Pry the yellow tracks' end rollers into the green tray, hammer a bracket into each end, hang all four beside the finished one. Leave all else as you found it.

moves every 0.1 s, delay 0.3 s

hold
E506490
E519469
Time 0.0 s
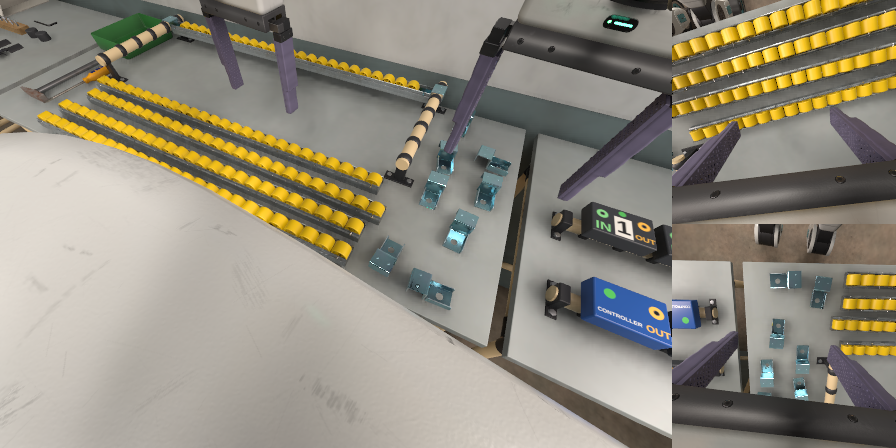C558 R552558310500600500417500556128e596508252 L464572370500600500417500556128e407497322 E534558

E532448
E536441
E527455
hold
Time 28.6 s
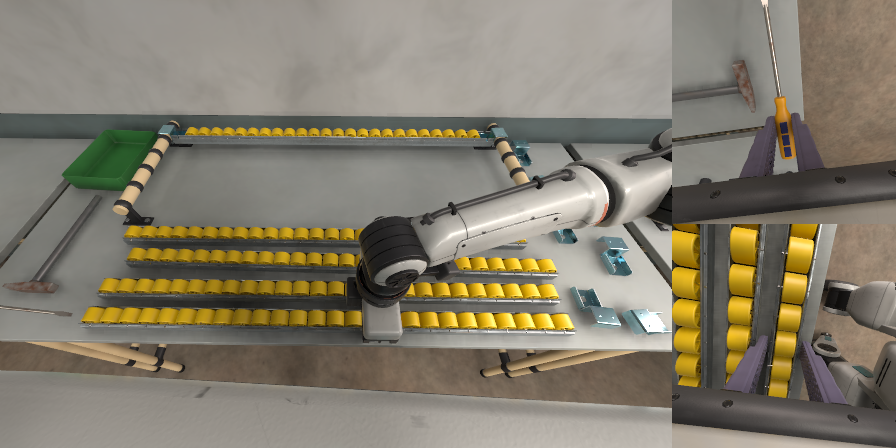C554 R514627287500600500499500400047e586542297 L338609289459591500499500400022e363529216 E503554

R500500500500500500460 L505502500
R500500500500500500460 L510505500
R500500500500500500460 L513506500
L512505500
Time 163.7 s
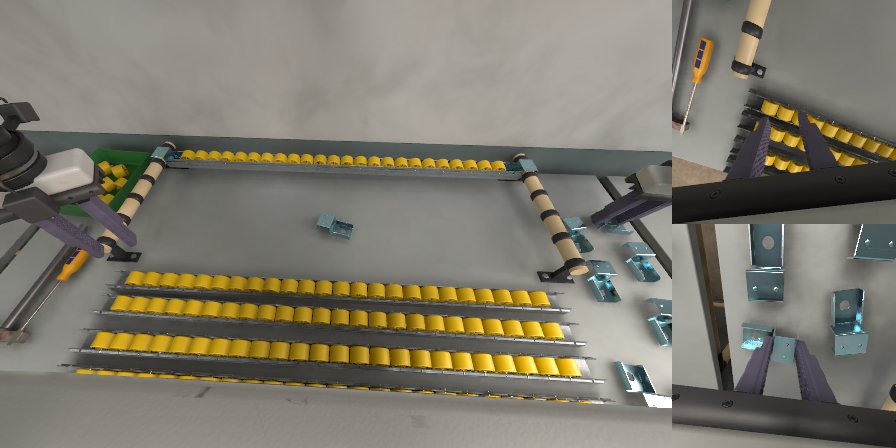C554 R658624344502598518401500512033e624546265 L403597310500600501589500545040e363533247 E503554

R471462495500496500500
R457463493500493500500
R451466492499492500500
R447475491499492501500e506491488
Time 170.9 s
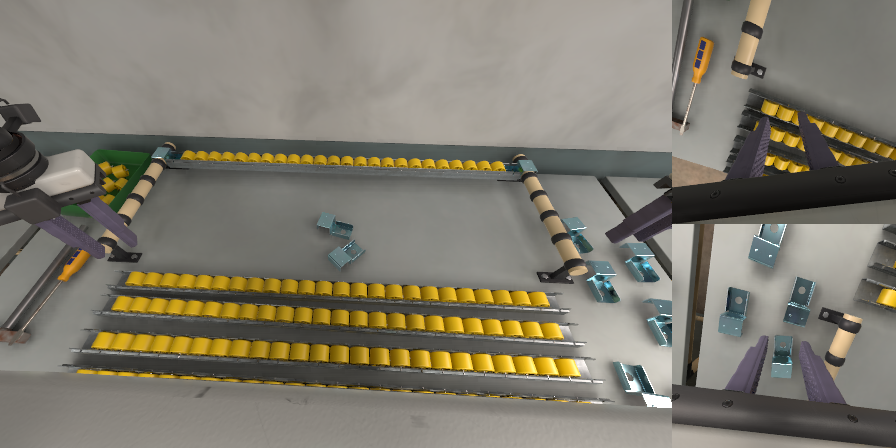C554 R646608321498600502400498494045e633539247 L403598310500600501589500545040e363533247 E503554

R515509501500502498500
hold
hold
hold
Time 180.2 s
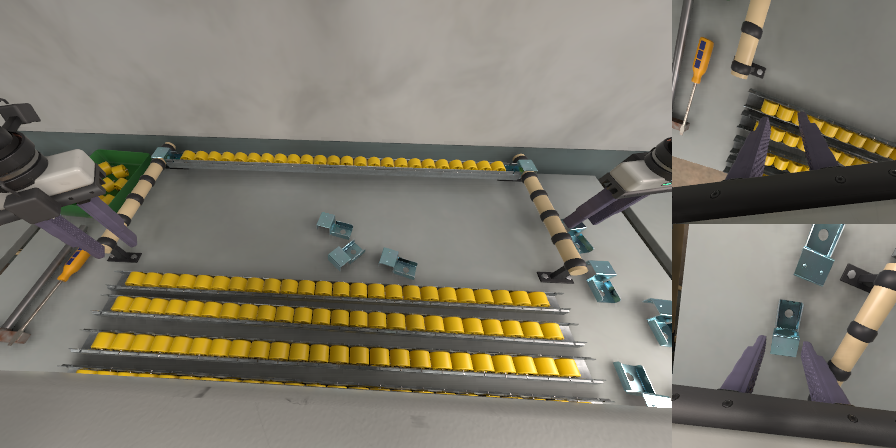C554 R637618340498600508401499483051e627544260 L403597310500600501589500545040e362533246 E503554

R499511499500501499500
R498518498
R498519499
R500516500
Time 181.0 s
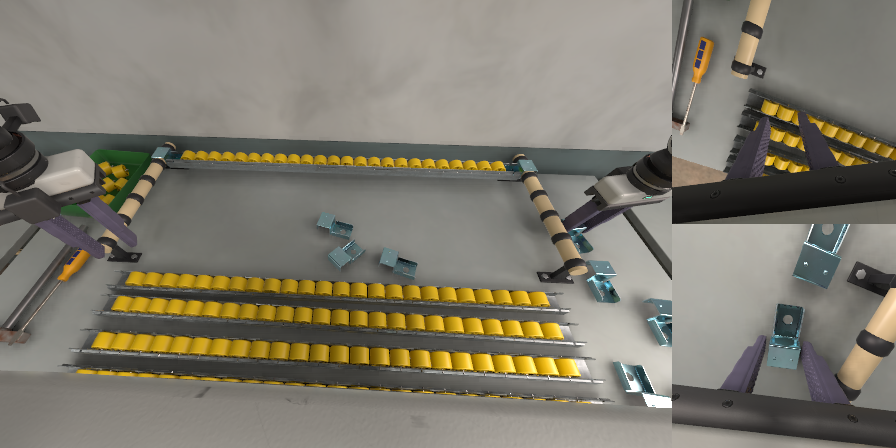C554 R637627339499600508401500484051e627547260 L403597310500600501589500545040e363533246 E503554

R500500500500500500460
R500500500500500500460
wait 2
R500500500500500500490
R500499500500500500490
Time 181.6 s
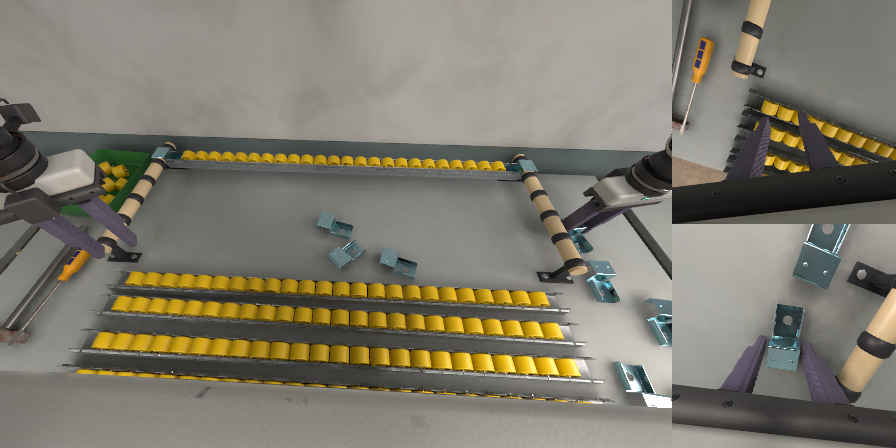C554 R637627339499600508401500484040e627547260 L403597310500600501589500545040e363533247 E503554

R500490500500500500490
R499475500
R492461499500499500500
R483452498500496500500e506482495
R477448497499494500500e504482498
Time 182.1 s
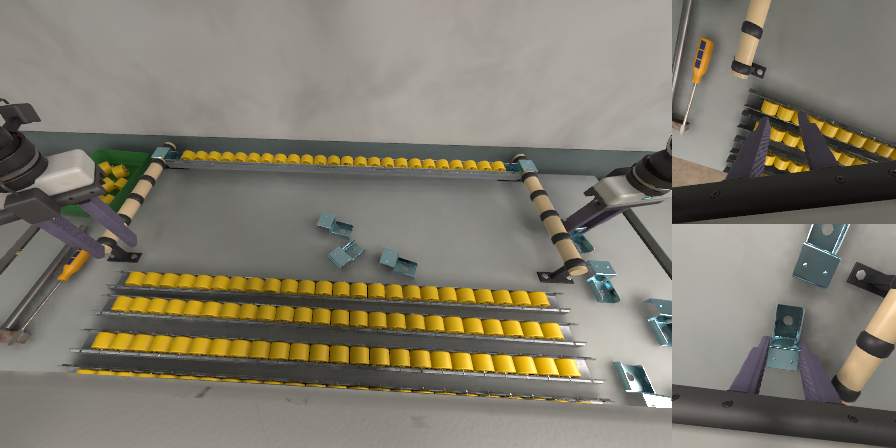C554 R636624339499600508401500484040e627546259 L403597310500600501589500545040e362533246 E503554

R476447497499494500500e502484500
R475447497499494500500e500486503
R475446497499494500500e498486507
R472453497499493500500e497487508
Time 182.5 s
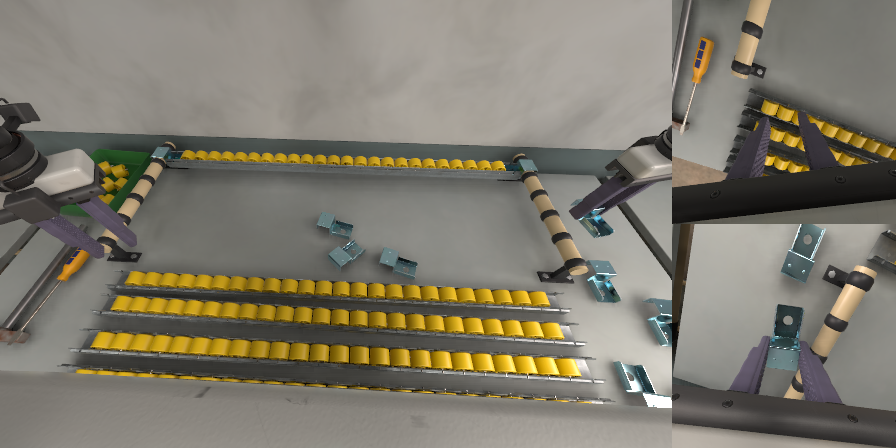C554 R629603338499600508402501478040e629538257 L403597310500600501589500545040e363533247 E503554

R467462497499492501500
R460480496499491501500
R452497495499489500500
R447510494500487500500
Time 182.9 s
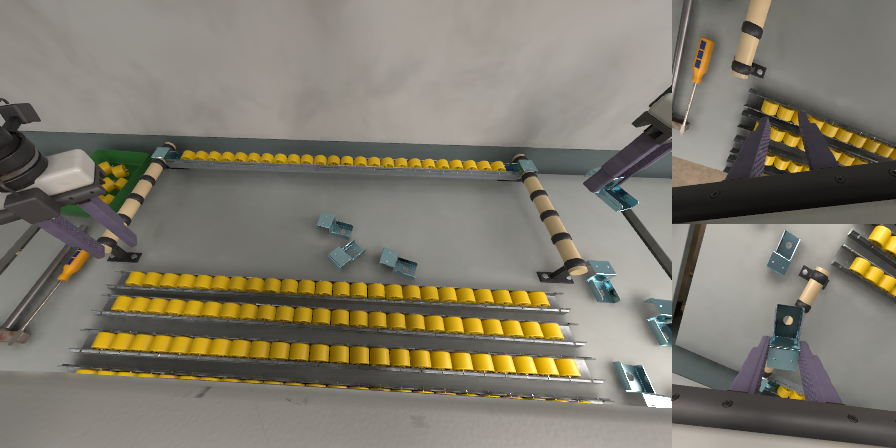C554 R618582337499600508405502469040e628533260 L403597310500600501589500545040e363533247 E503554

R444515494500486500500
R443516494499486501500
R443517494499486501500e488504519
R443517493499486501500
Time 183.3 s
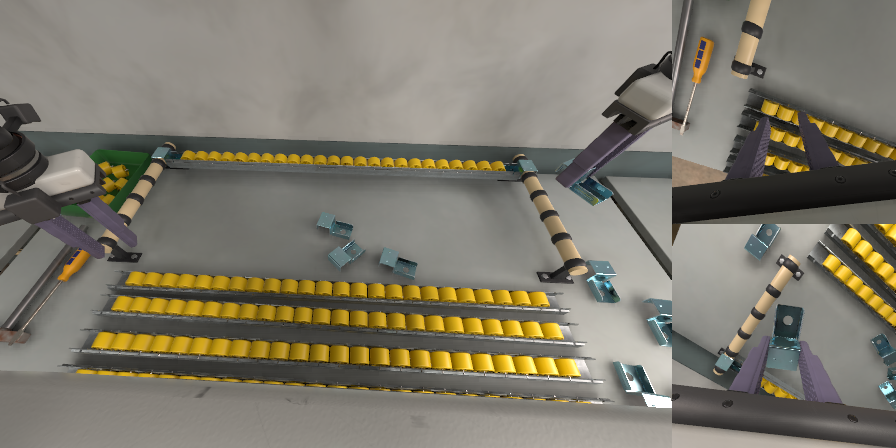C554 R596581334498600507412502453040e626535264 L403598310500600501589500545040e363533247 E503554

R443516493500486501500
R443516494500486501500
R444516494499486500500
R444516493499486500500
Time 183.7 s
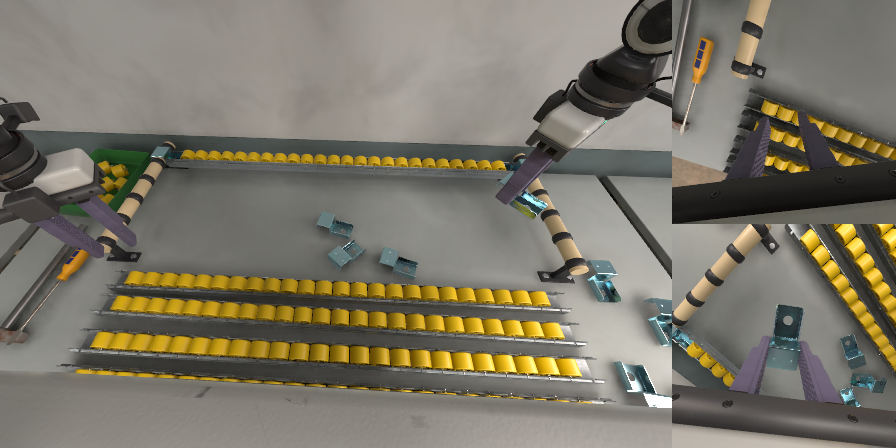C554 R572588331497600505424501435040e620537273 L403597310500600501589500545040e363533247 E503554

R444516494500487501500
R444516494500487501500
R444516494500486501500e466507523
R443516493500486501500e463506522
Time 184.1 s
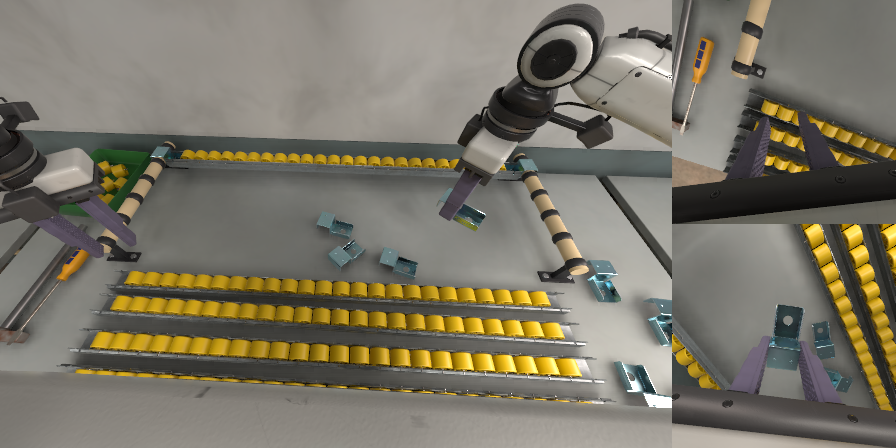C554 R547595329496600503439500421040e608542285 L403597310500600501589500545040e363533247 E503554

R443516493501486501500
R444516494501486501500
R444516494500486501500
R443517493500487501500
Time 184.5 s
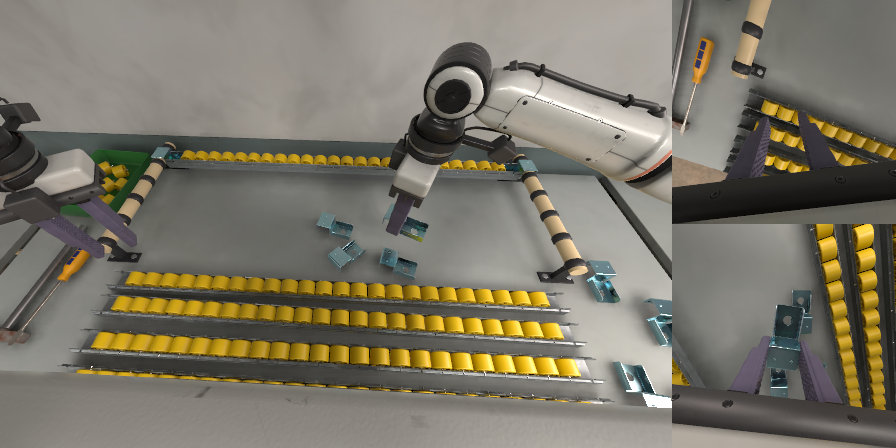C554 R522603326494600502457500410040e591546294 L403597310500600501589500545040e363533247 E503554

R444517494501487501500
R444517494501486501500
R445518494501486501500e452505502
R458521495501490501500e463505499
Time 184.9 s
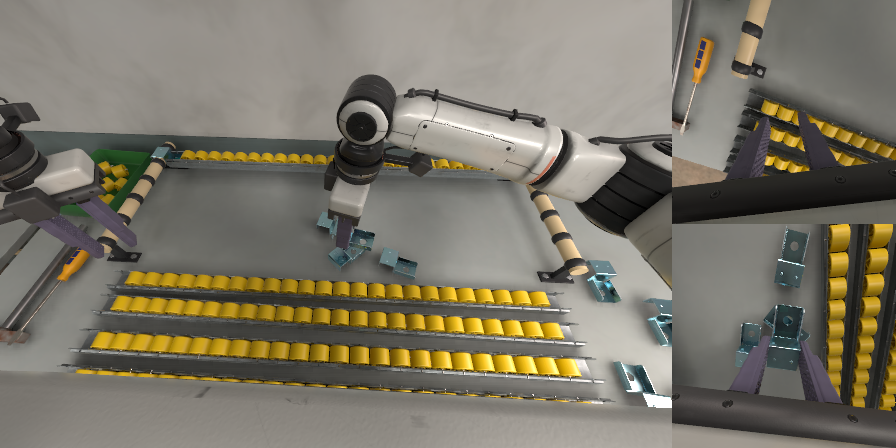C554 R498610323493600501476499403040e571550300 L403597310500600501589500545040e363533247 E503554

R476525498501495501500
R491526500500498501500
R498522500500499501500
R500514500
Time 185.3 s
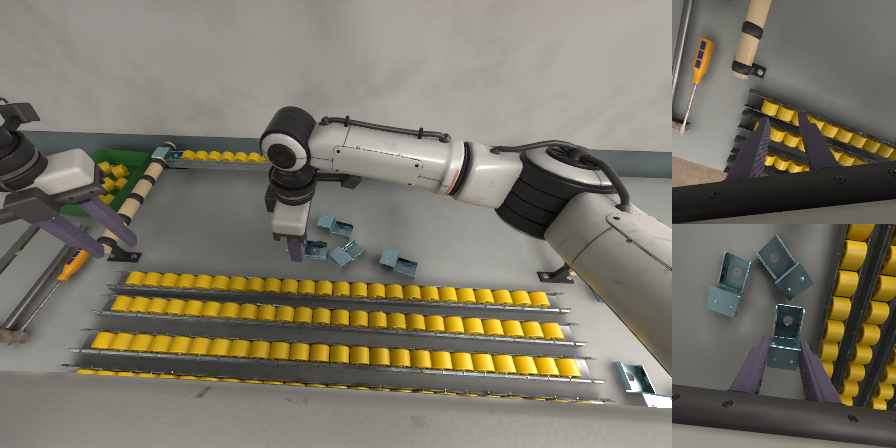C554 R477619320493600501493500400040e554553300 L403597310500600501589500545040e363533247 E503554

hold
hold
hold
R500500500
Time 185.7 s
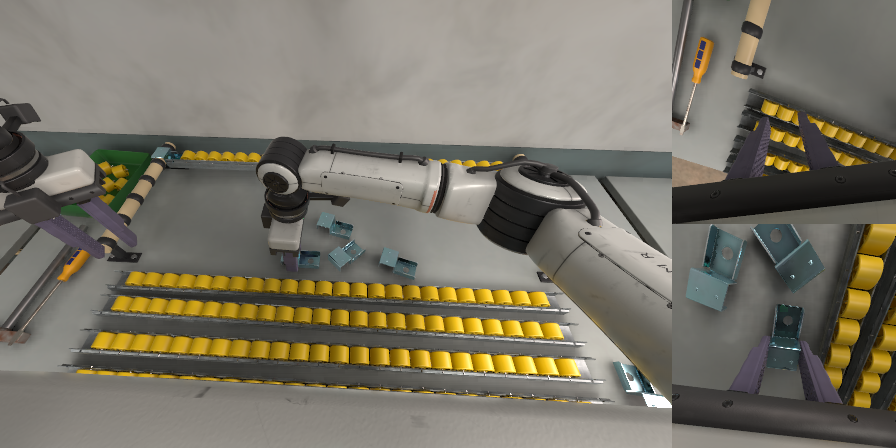C554 R476627321492600501495500400040e553556299 L403597310500600501589500545040e363533247 E503554

hold
hold
hold
R500500500500500500511
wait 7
R501497500 L504501502500499500500
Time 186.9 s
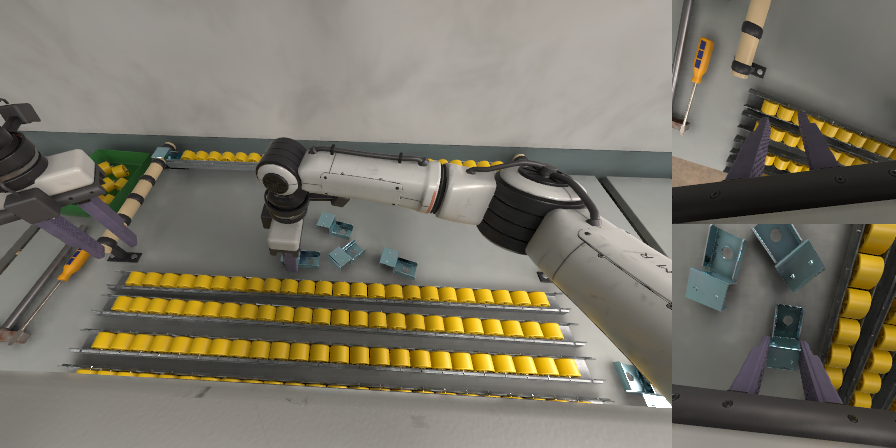C554 R476627320492600501495500400040e553556299 L403597310500600501589500545040e363533247 E503554

R503483500500501500500 L523504512499494500500
R509469501500503500500 L543509524499489500500
R529470503499508500500 L552511529500487500500
R549479503498513499500 L554511529500487500500
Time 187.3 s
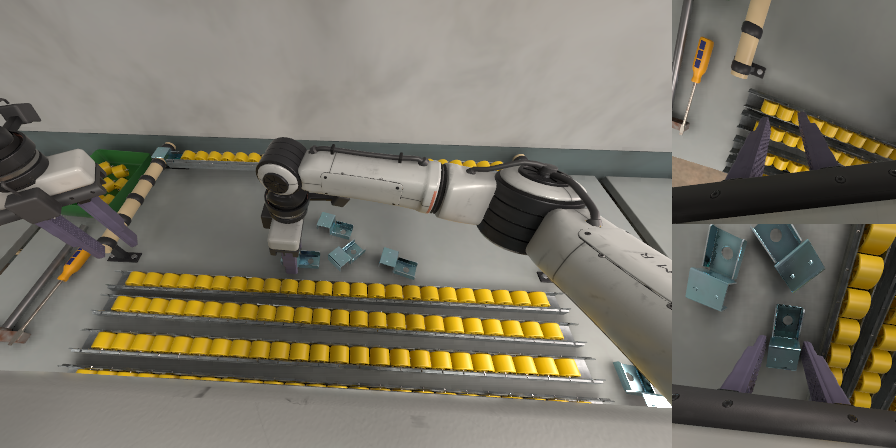C554 R476626320492600501495500400051e554555299 L405598311500600501588500547040e364534251 E503554

R559483503498516499500 L554510529500487500500
R560484503498517499500e553492493 L554510529500487500500e535510548
R560484503498517499500 L553510529501487500500
R560484503498517499500 L553510529501487500500
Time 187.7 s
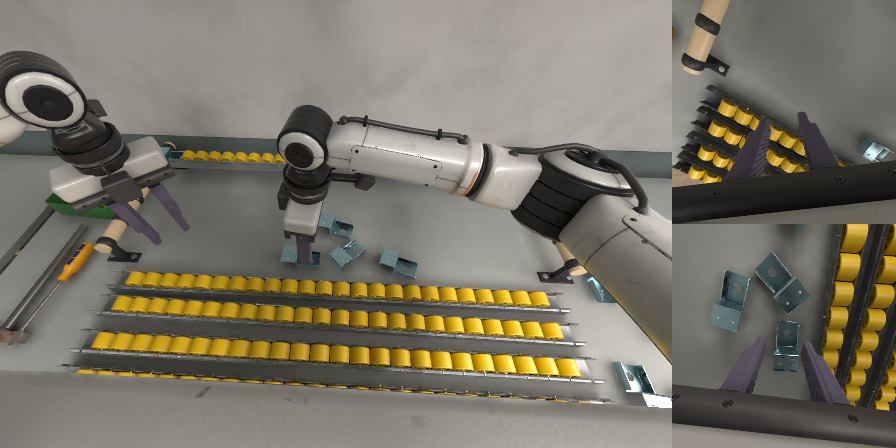C554 R491614321493600501480499402051e571551299 L427602324500600499578500563040e375541275 E503554

R560484503498517499500 L554511529501487500500
R560485503498517498500 L554511529501487499500
R560485503498517498500 L553510529501487499500
R560484503499517499500 L553511529501487500500
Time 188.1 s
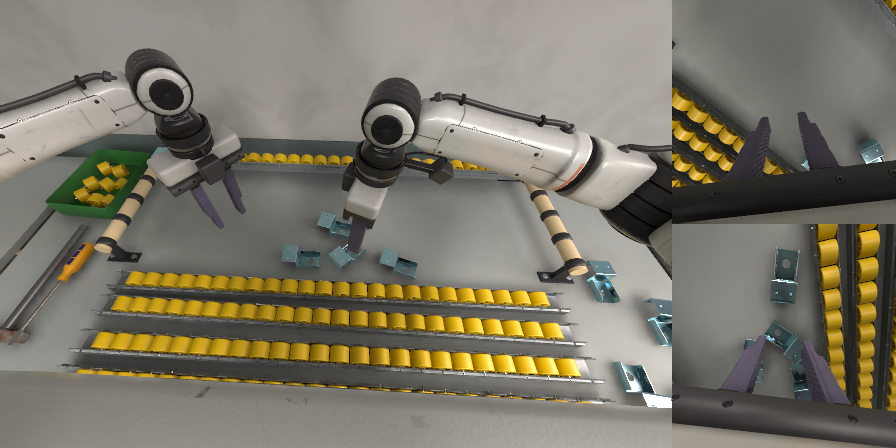C554 R517607323493600501456498410051e593548293 L450607336499600499564501577040e394545293 E503554

R560484503499516499500e537487473 L553511530501487500500
R559484503498516498500e533485473 L553512529501487500500
R556484503499516498500 L549514528501488500500
R553485503499515499500 L546515526501489499500
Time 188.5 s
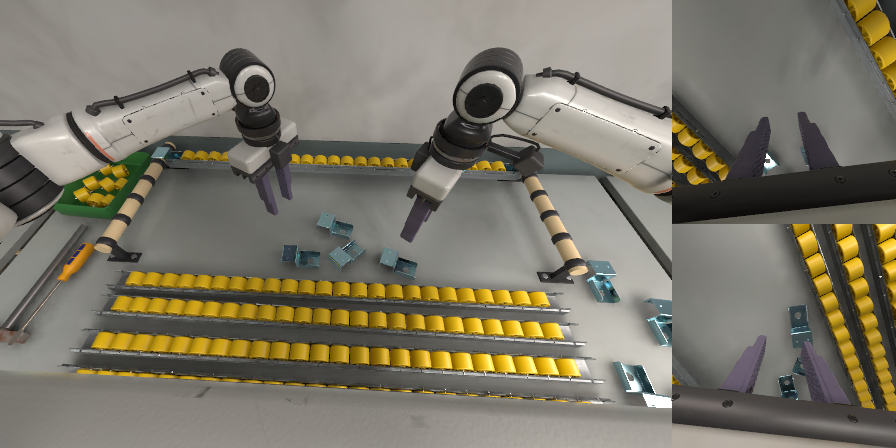C554 R543600324495600501434497425051e611544282 L474612349500600499548501588040e418548304 E503554

R554486503499515499500 L531511518501493499500
R557485503499516499500 L513504508
R559484503499517498500
R559483503499517498500
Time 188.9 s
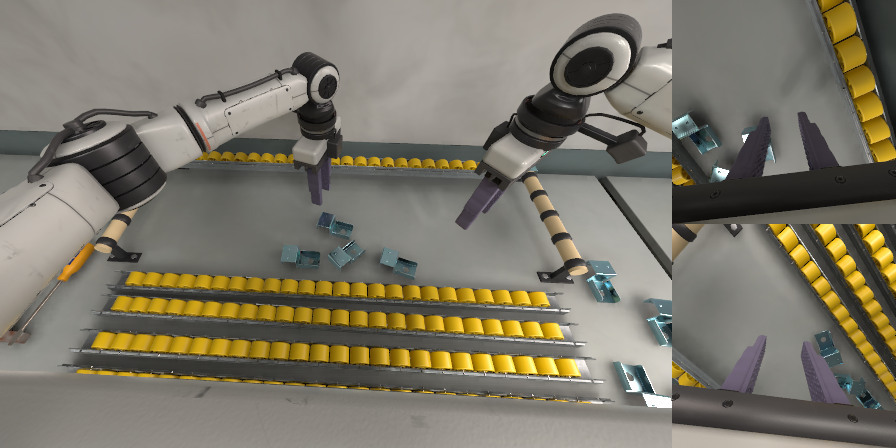C554 R567593326496600500419497442051e622539270 L494618360500600498532502595040e444548307 E503554

R559484503500517498500 L499500501
R560484503500517499500
R557491503500516499500
R552501503500514498500e505495490 L500500500500499500500
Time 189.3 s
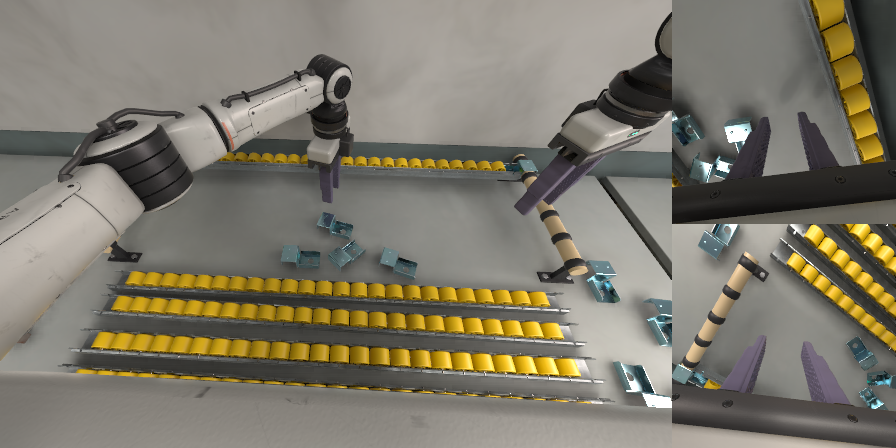C554 R593586327497600500407497465051e628536261 L496618361500600499531501595040e444548307 E503554

R544519503499512498500e504499490
R536536502500510499500
R532549501500509499500
R530553501500509499500
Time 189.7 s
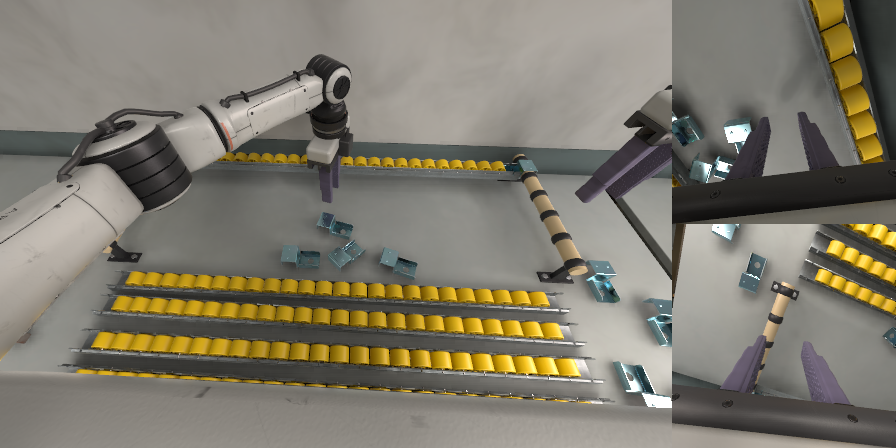C554 R617584328499600500401499487051e630535256 L496618361500600499530500595040e444548307 E503554

R529554502500508499500
R528554502501507499500
R519538501501505498500
R508516500
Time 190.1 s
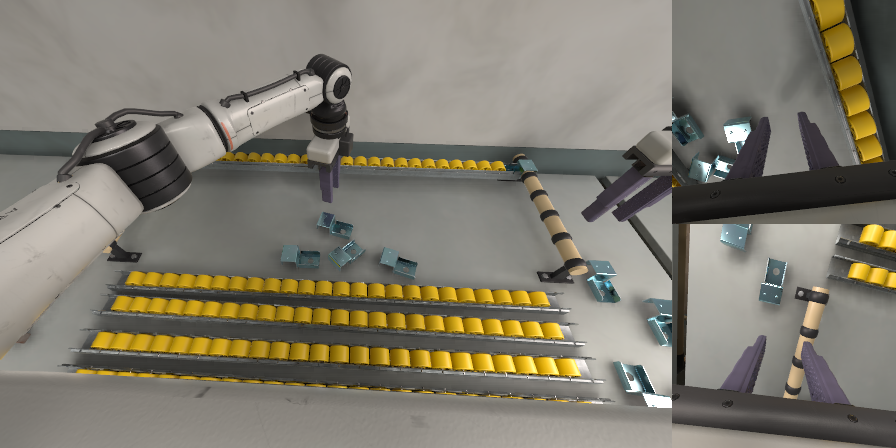C554 R631605329499600499400499501051e630540255 L496618361500600499530500595040e444548307 E503554

hold
R499499501500500500500
R500500501
hold
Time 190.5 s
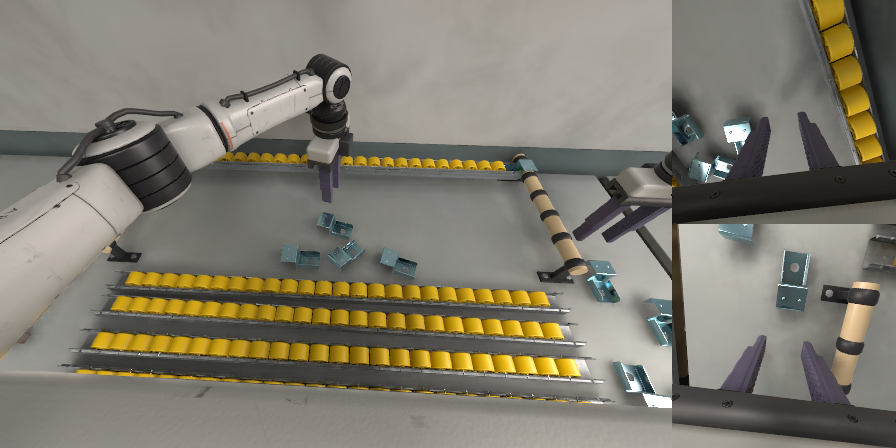C554 R638618329500600499400500507051e630543255 L496618361500600499530501595040e444548307 E503554

hold
B493500500
B480500500
B466500500
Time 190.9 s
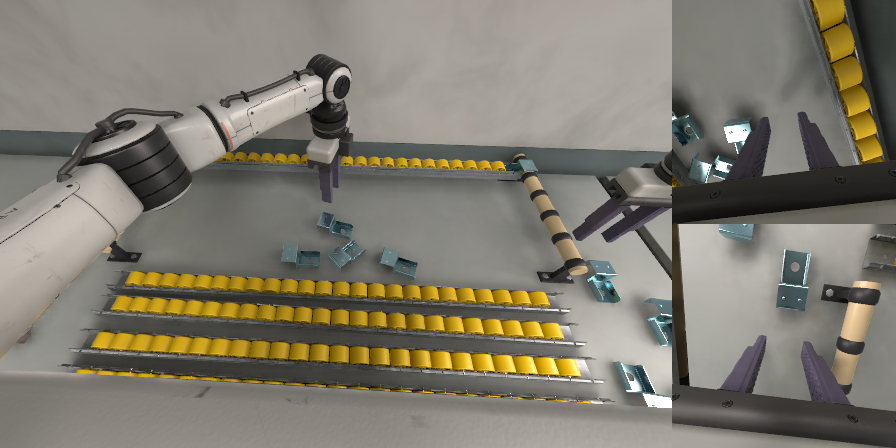C554 R638618329500600499400500507051e630543255 L496618361500600499530501595040e444548307 E503554

B459500500
L500499499 B463500500
B477500500
hold
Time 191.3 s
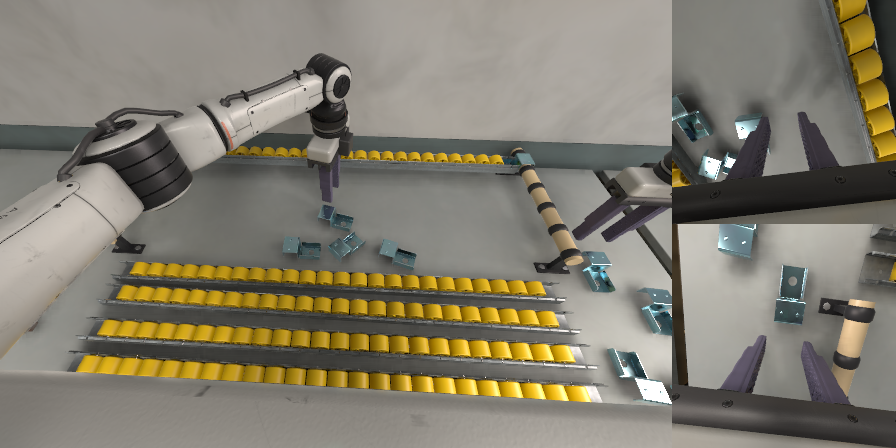C554 R638618329500600499400500507051e630543253 L496618361500600499530501595040e444548304 E503554

hold
hold
hold
R500499499
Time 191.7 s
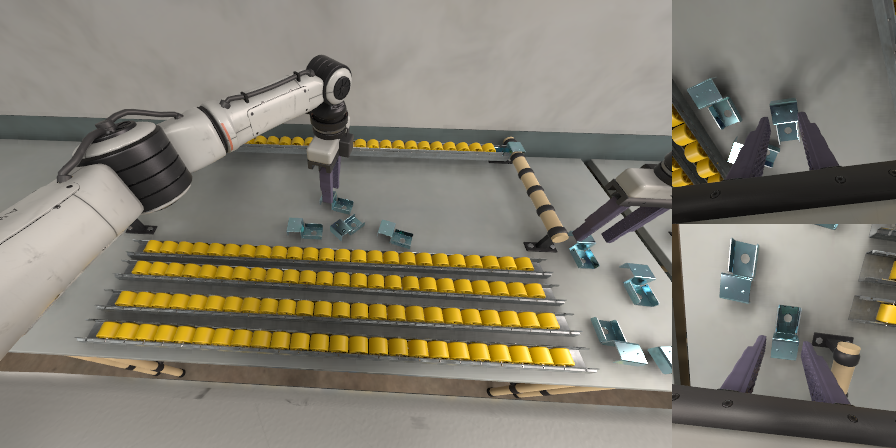C554 R638618329500600500400500507051e630543256 L496618361500600500530500595040e444548307 E503554

hold
hold
L500500500500500500510
hold
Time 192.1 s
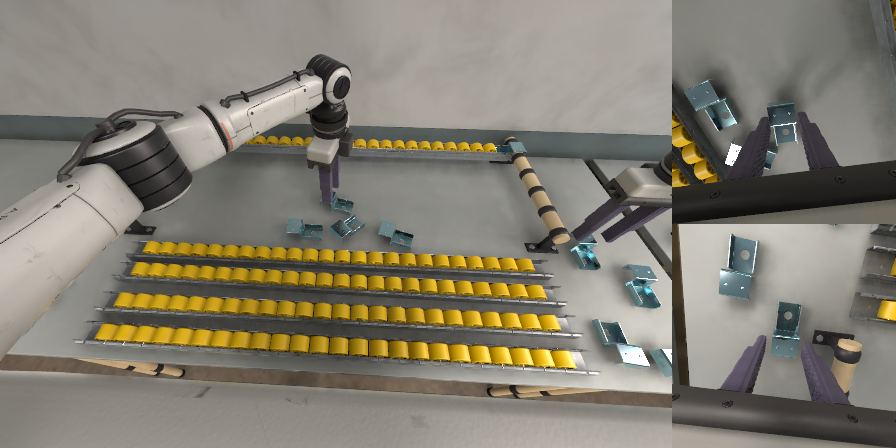C554 R638618329500600499400500507051e630543255 L496618361500600499530501595040e444548307 E503554

hold
hold
R500505500 L500505499
R499514499500499500500 L500514498
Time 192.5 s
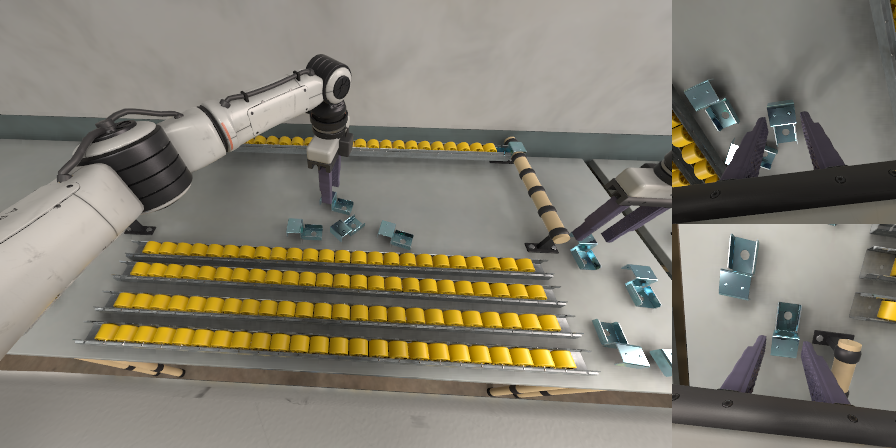C554 R638618329500600499400500507051e630543255 L496618361500600499530501595050e444548307 E503554

R498520498 L499520498
R499520499 L500520499501500500500
R500514500501500500500 L500514500
R500507500 L500507500
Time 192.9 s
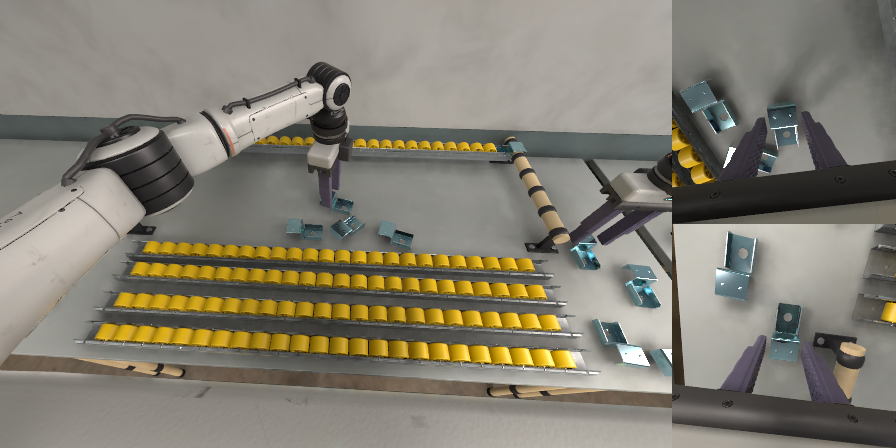C554 R637623329500600499400500506051e630544255 L495623360500600499530501595050e444551306 E503554

hold
hold
hold
hold
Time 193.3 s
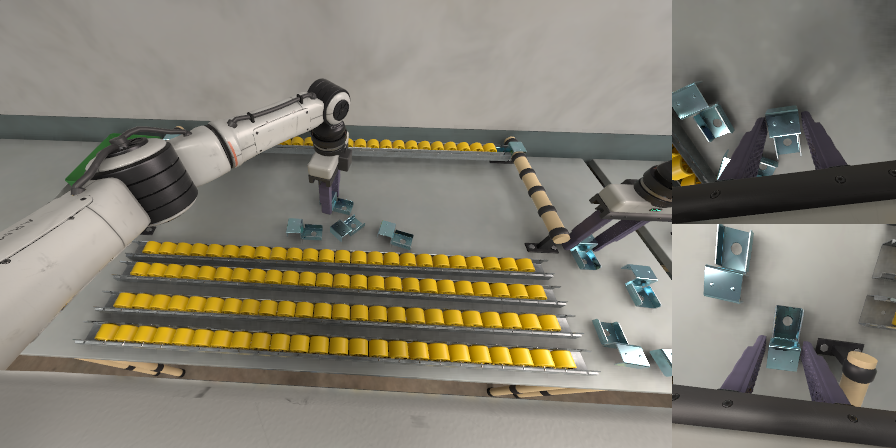C554 R637627329500600500400500506051e629546255 L495627360500600500530500595050e444553306 E503554

R500499500500500500460 L500500500500500500460
R500499500500500500460 L500500500500500500460
R500500500500500500460 L500500500500500500460
L500500500500500500461
R500500500500500500460
hold
R500498500 L500497500
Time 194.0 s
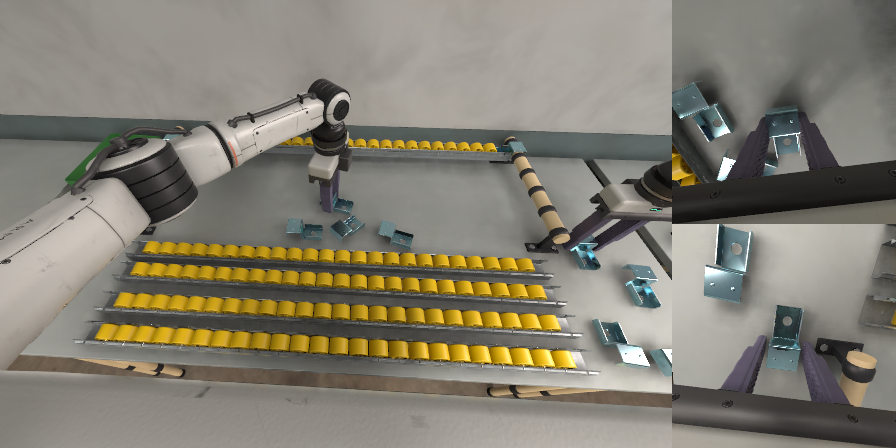C554 R637627329500600500400500506040e629546255 L495627360500600500530500595040e444553306 E503554

R500488499500501500500 L499486499
R499477499500504500500 L495474496
R498478496500511500500 L482474485500498500500
R496486494500518500500 L468481473500497500500
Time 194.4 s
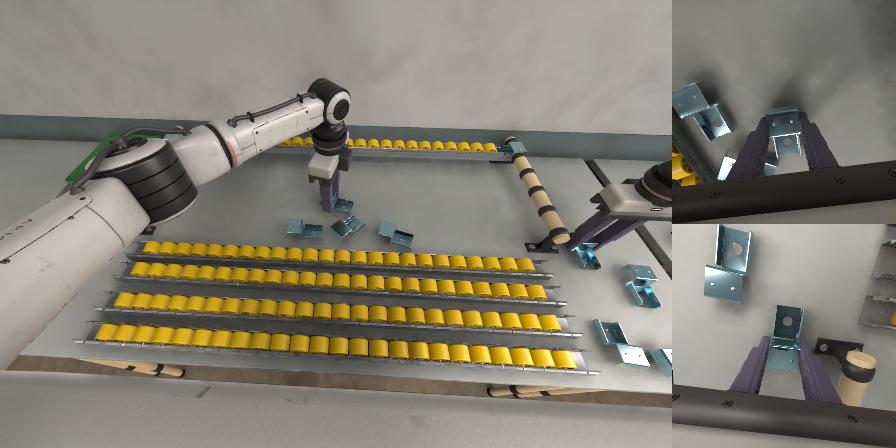C554 R637625328500600500400500506040e630545254 L495624360500600500530500595040e443552306 E503554

R495491493500523500500 L458487466499496500500e439501492
R494494491500525500500 L454489464498496500500
R495496490500527500500 L450493466498495500500
R495497491500527501500 L447496468499495500500
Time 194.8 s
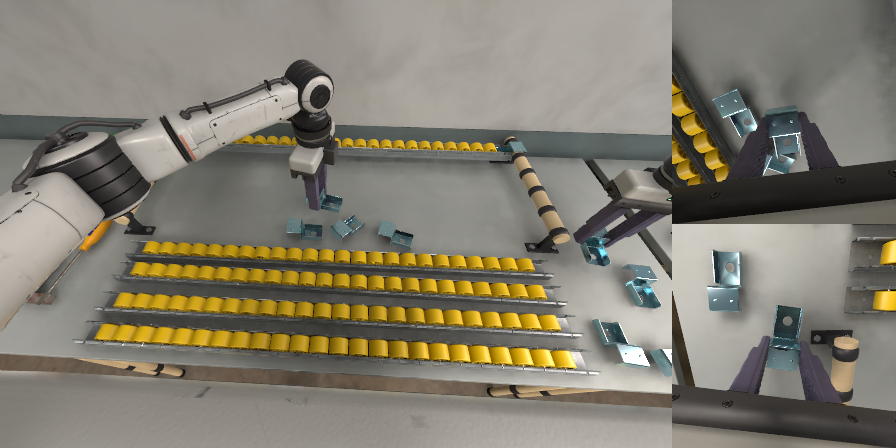C554 R636618326500600500405500530040e631543252 L484615351500600502527498596040e423551305 E503554

R494497491500527501500 L445498471499495500500
R494497491500527500500 L444499473498495500500
R495498491500528500500 L443499476499494500500
R495499491500528501500 L442499478499494501500
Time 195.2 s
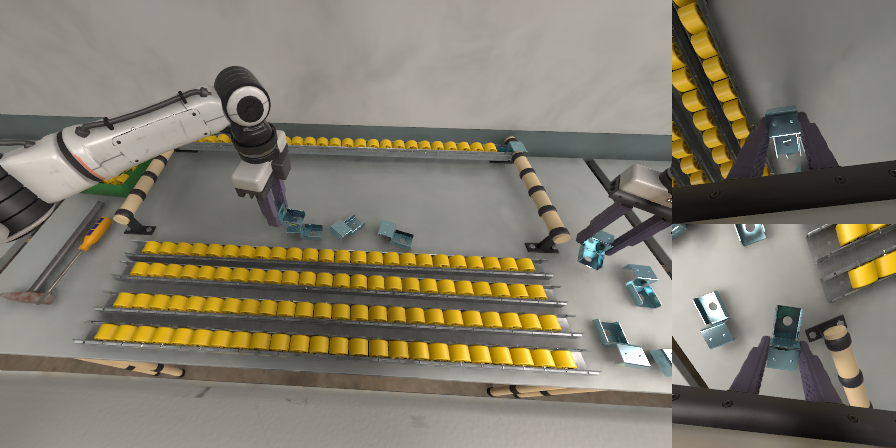C554 R633616322500600500424500565040e633542247 L461613337500600502520498598040e398551294 E503554

R494500491500527501500e503494492 L442499480499495501500e461488461
R495500491500527500500 L442499482499495500500e464484459
R495499491500527500500 L441500484499494500500
R495500490500527500500 L440500487500494500500
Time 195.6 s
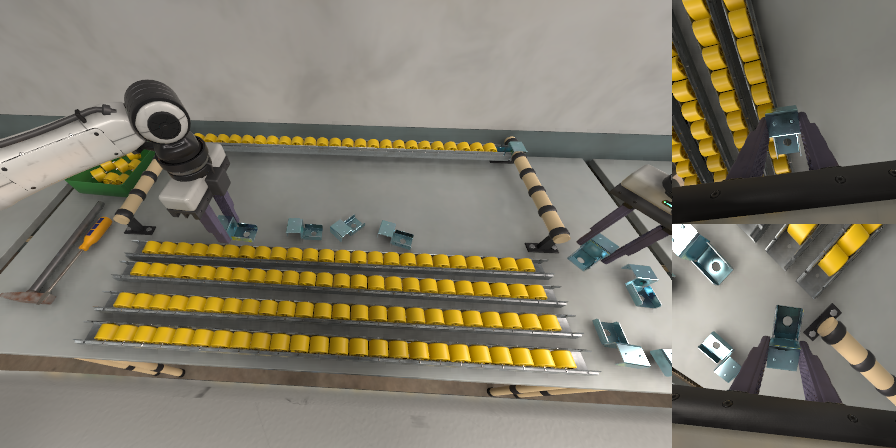C554 R631616318500600501457499590040e634540243 L436612327500600501512499599040e379548278 E503554

R494500491500527501500 L440500490500495500500
R494501491500527501500 L440500493500495501500
R496507493500522500500 L440501496500494501500
R497515495500514500500 L439501500500494501500
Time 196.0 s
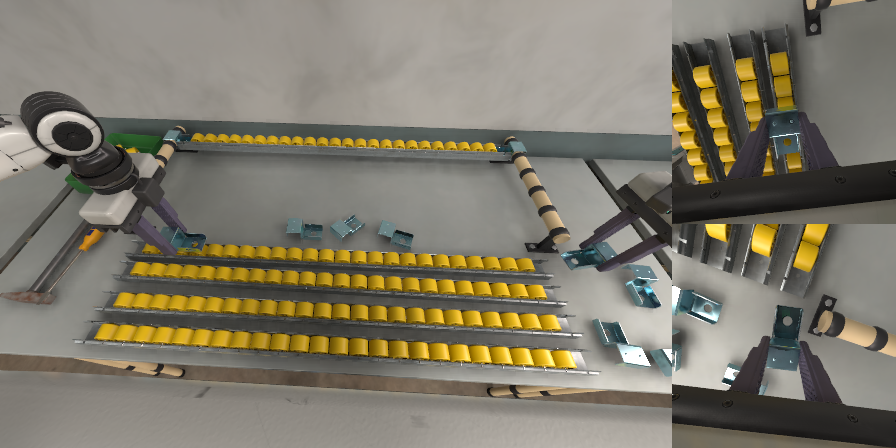C554 R629616314500600501497499600040e635539240 L410612321501600501503499600040e367541259 E503554

R499521498500507500500 L440503505500494501500
R500523499 L443506512500494501500
R500516500 L454514512500496500500
R500506500500500500500 L468521510500497500500
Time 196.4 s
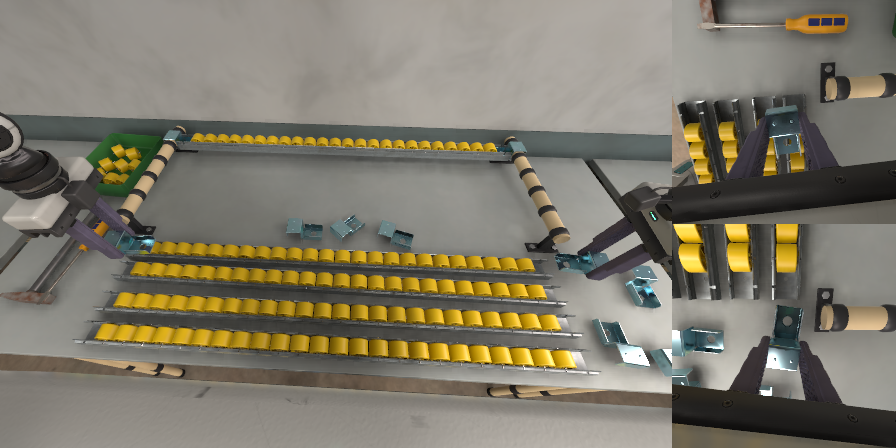C554 R627621312500600501520499598040e635539239 L384613321500600500494500600040e363537249 E503554

L484525506
R500500500 L495525503
L500517501501500501500
hold
